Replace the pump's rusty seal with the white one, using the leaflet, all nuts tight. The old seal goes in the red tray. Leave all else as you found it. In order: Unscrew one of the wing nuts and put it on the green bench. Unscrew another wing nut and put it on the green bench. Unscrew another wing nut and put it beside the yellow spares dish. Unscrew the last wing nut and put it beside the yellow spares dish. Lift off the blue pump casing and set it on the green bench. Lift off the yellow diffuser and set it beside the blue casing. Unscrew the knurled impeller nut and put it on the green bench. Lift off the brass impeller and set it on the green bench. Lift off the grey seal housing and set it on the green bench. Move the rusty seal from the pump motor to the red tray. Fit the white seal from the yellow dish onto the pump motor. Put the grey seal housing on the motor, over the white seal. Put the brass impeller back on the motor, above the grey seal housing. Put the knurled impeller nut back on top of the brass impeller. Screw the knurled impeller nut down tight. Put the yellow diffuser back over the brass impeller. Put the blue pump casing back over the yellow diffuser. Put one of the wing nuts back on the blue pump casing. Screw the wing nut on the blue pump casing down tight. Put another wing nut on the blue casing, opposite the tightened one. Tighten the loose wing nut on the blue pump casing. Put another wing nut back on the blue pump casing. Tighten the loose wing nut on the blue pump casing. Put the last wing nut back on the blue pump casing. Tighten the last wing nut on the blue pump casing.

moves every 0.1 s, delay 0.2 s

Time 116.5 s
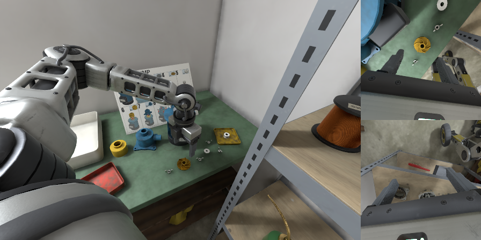C539 R587618149500600500421500562110e567497128 L504599335500600500566500425076e434525331 E539539

L496457537
L496465545
L495476551
L495487552
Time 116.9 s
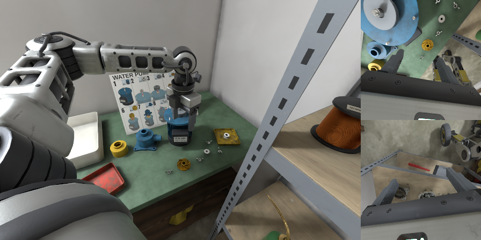C539 R587618148500600500421500562110e567497128 L502578347500600500566500425076e432520330 E539539

L495498544
L496507532e512498503
L498511517
L500510505
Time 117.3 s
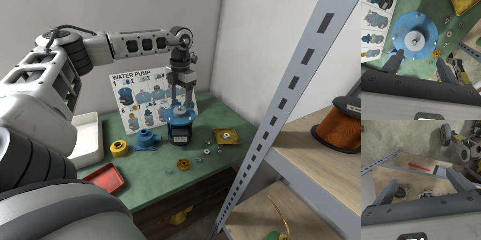C539 R587618148500600500421500562110e567497128 L500571367500600499566499425076e437519331 E539539

hold
L500503500
hold
hold
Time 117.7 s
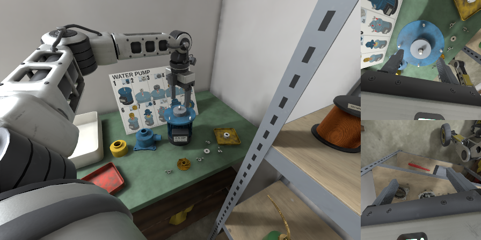C539 R587618148500600500421500562110e567496128 L499575372500600500566500425076e439518332 E539539

L500510500
L500520500
L500525500
L500524500
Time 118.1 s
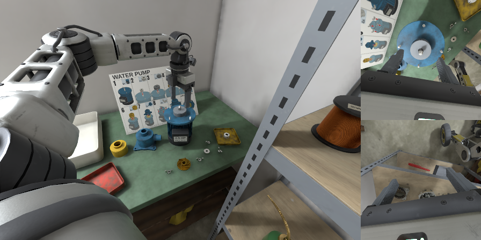C539 R587618148500600500421500562110e567496128 L500576372500600500566500425076e439519332 E539539

L500519500
L500513500
L500507500
hold
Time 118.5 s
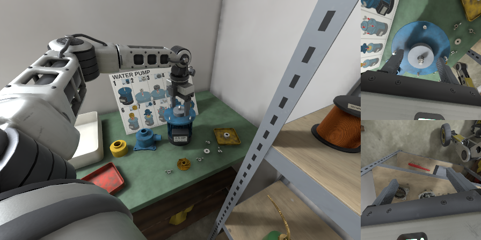C539 R587618148500600500421500562110e567496128 L499586372500600500566500425076e440522333 E539539

hold
L500499500500500500460
L500499500500500500460
L500500500500500500460
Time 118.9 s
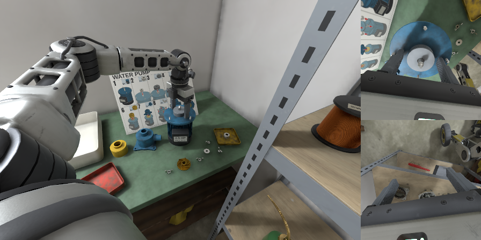C539 R587618148500600500421500562110e567496128 L499588372500600500566500425076e440523333 E539539

L500500500500500500490
L500500500500500500490
L500500500500500500490
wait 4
L500489500
L500478500
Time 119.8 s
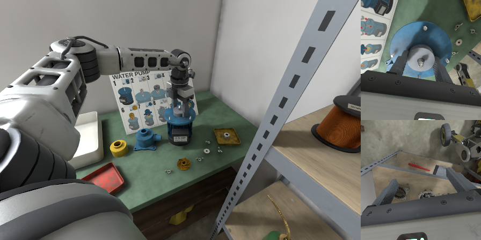C539 R587618148500600500421500562110e567496128 L499588372500600500566500425055e440523333 E539539

L500470500
L499469498500499500500
L494472489500494500500
L487480477500488500500
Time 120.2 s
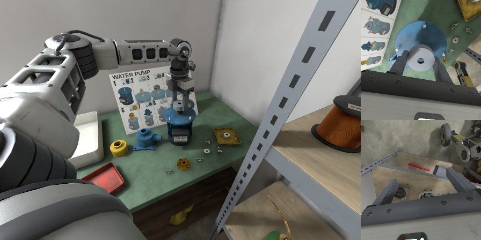C539 R587618148500600500421500562110e567496128 L499578372500600500566500425055e439521332 E539539

L479498464500483500500
L474516456499479500500
L475532456499478500500
L478543460499478500500
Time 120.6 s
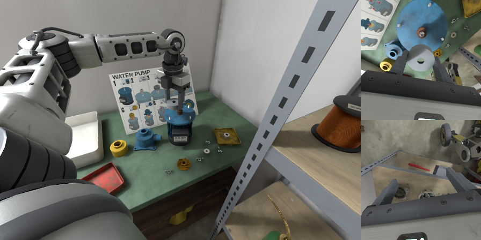C539 R587618148500600500421500562110e567496128 L493574360500600501580501440055e430519329 E539539

L482551467499478500500e478512487
L486555474499478500500
L490558481500478500500
L492559486500478500500
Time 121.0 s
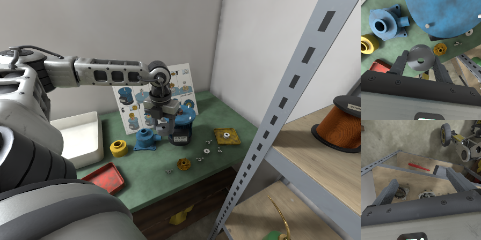C539 R587618148500600500421500562110e567497128 L484593344500600500595500469055e417526322 E539539

L495555492500480500500
L498549496500483500500
L499535498500490499500
L500520500
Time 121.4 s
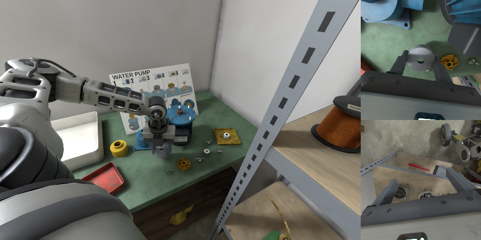C539 R587618148500600500421500562110e567497128 L481618339499600499600501500055e418531323 E539539

L500509501
L500503500500500500521
hold
hold
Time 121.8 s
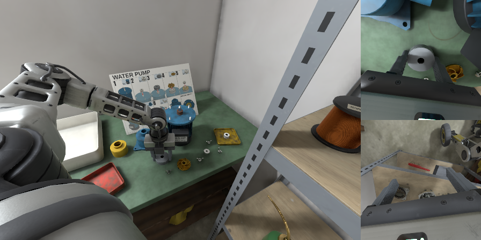C539 R587618148500600500421500562110e567497128 L481626339500600500600500506056e421534325 E539539

hold
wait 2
L500491500e499494500
L500481500
L500473500
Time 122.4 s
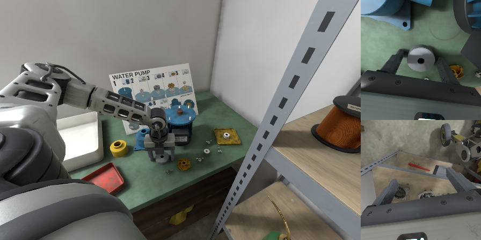C539 R587618148500600500421500562110e567497128 L481626339500600500600500506076e421534325 E539539

L500467500
L502456504
L505445509
L510442517
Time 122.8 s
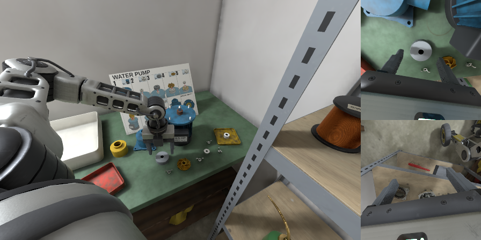C539 R587618148500600500421500562110e567497128 L481612339501600500600499506076e417530322 E539539

L514445525500500501470
L519450533
L523455539e529482516
L526462544e536480517
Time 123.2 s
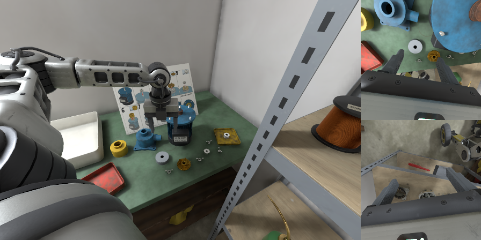C539 R587618148500600500421500562110e567497128 L486588348500600500600500506058e417526322 E539539

L526470546e540483516
L522484539
L516496529
L508505515
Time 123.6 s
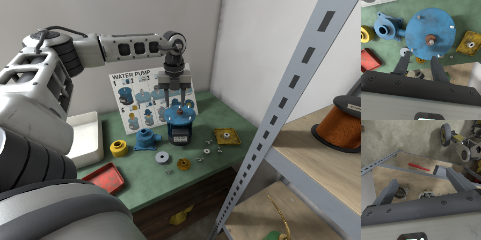C539 R587618148500600500421500562110e567497128 L496573366500600500600500506046e432519330 E539539

L502508505
L500506501
hold
L500501500
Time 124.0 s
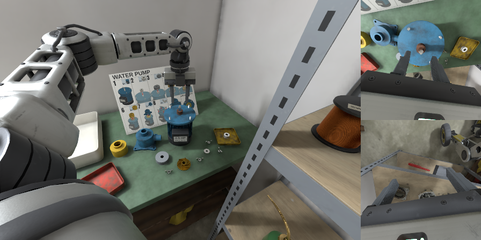C539 R587618148500600500421500562110e567496128 L499574372500600500600500506046e440518332 E539539

hold
L499502500
L499510500
L500520500
L500525500
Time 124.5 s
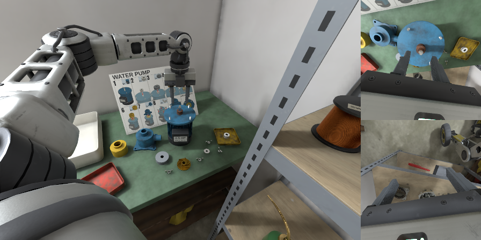C539 R587618148500600500421500562110e567496128 L499575372500600500600500506046e439519332 E539539

L500525499
L500520500
L500514500
L500507500
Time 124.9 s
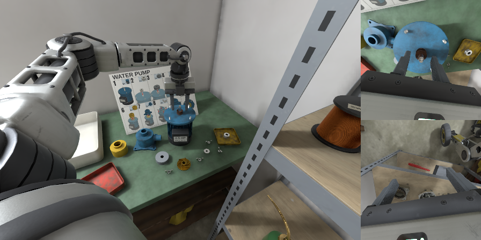C539 R587618148500600500421500562110e567496128 L499585372500600500600500506046e439522332 E539539

hold
L500500500
L500500500500500500460
L500500500500500500460
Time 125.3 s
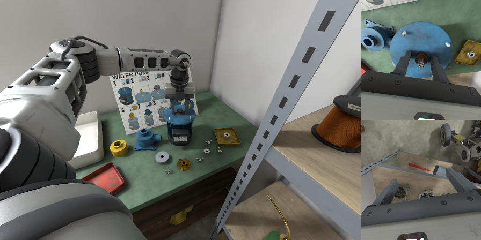C539 R587618148500600500421500562110e567496128 L499588372500600500600500506046e440523333 E539539

L500500500500500500466
hold
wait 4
L500489500
L500477500
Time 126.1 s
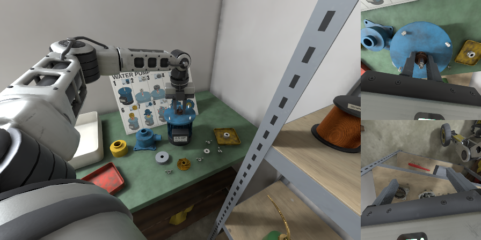C539 R587618148500600500421500562110e567496128 L499588372500600500600500506026e440523333 E539539

L500470500
L498471498
L489478490
L476488481e470496489
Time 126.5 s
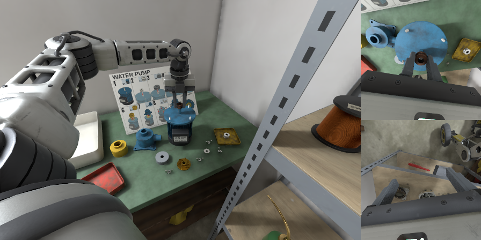C539 R587618148500600500421500562110e567496128 L499579372500600500600500506026e439521332 E539539

L463500471
L455510463
L451516460
L451518460
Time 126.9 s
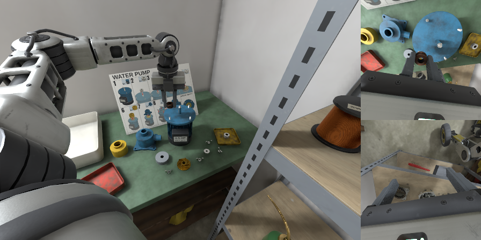C539 R587618148500600500421500562110e567497128 L487576362500600501600500506026e427520328 E539539

L451521460
L452523460
L453524461e461523448
L453524462e465522442
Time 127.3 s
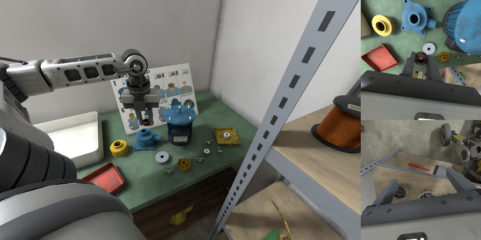C539 R587618148500600500421500562110e567497128 L466584344500600501600500506026e405529312 E539539

L454526462e471520437
L454528462e477515433
L455530463e484509431
L457532465e490502434
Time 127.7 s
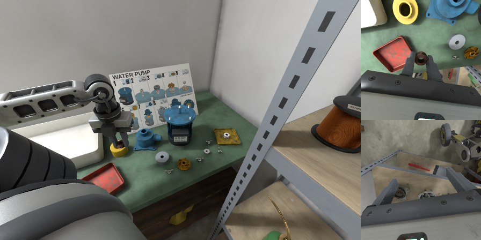C539 R587618148500600500421500562110e567497128 L447595328500600500600500506026e390538287 E539539

L466531472e497500450
L477528481e499492472
L489520491e499489492
L496512497e499491502
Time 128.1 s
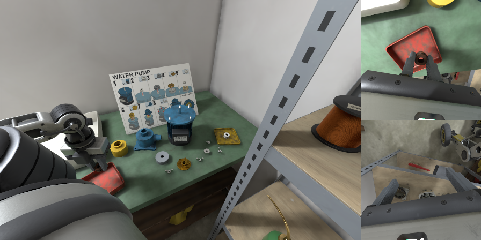C539 R587618149500600500421500562110e567497128 L430608314500600500600500506026e386541260 E539539

L500505500e499496503
L500502500e500497503
Le500499501
L500500500
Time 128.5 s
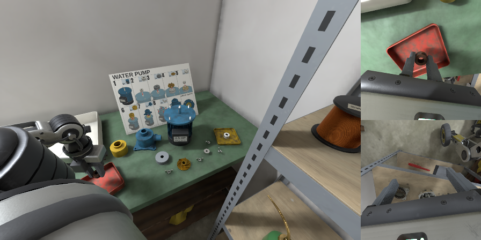C539 R587618148500600500421500562110e567496128 L429613312500600500600500506026e386537258 E539539

L500501500
L497509499e499493503
L495518498e499491507
L496522498e500495510
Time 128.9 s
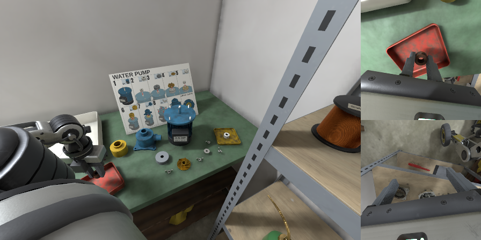C539 R587618148500600500421500562110e567496128 L428614312500600500600500506026e385537259 E539539

L498522499e500502508
L499517499
L500511500
L500505500
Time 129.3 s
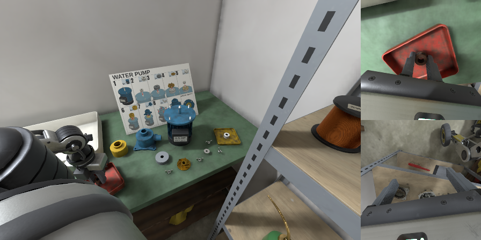C539 R587618148500600500421500562110e567496128 L427623311500600500600500506026e385535262 E539539

L500501500500500500514
hold
hold
L500500500
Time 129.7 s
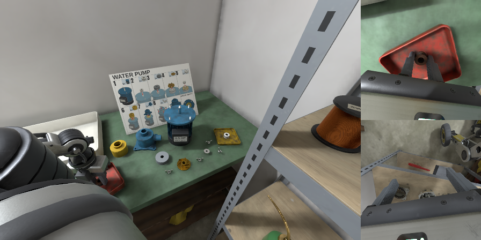C539 R587618148500600500421500562110e567497128 L427625311500600500600500506040e385536263 E539539

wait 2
L500485500
L501468501500501500500
L506455503501503499500e500492486
L513448506501506499500e500496492
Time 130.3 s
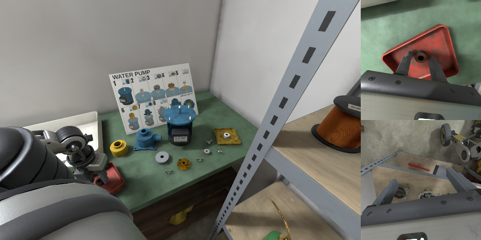C539 R587618148500600500421500562110e567497128 L427620312500600500600500506040e385535262 E539539

L526448511501508499500e500498512
L538452516501509499500e501501534
L547459522502509498500e505504551
L552467524502509498500e511502563
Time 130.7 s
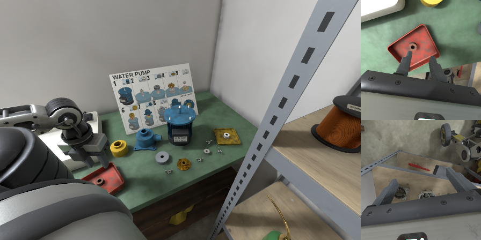C539 R587618148500600500421500562110e567497128 L435599315501600502600499496040e385532261 E539539

L556474526502509499500e519497572
L558479526501509499500e529495573
L559483527502509499500
L559487527502509499500
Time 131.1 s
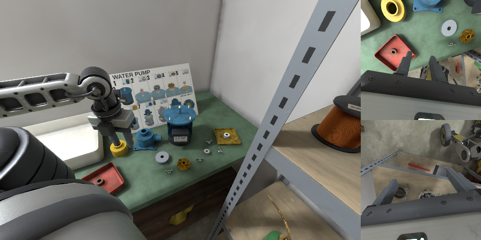C539 R587618148500600500421500562110e567496128 L458585326504600505598497483040e390532287 E539539

L561491527502509498500
L561493527503509498500
L561496527503509499500
L561498528503509499506
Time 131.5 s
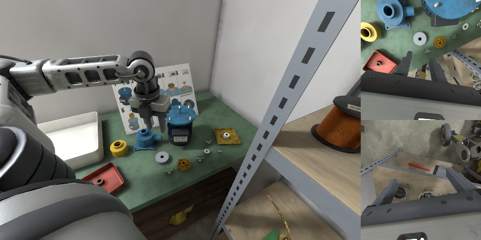C539 R587618148500600500421500562110e567497128 L483580338506600506595496470040e407529314 E539539

L561501528503509498500e555493527
L560504528503508498500
L560507528503508499500
L560510528503509499500
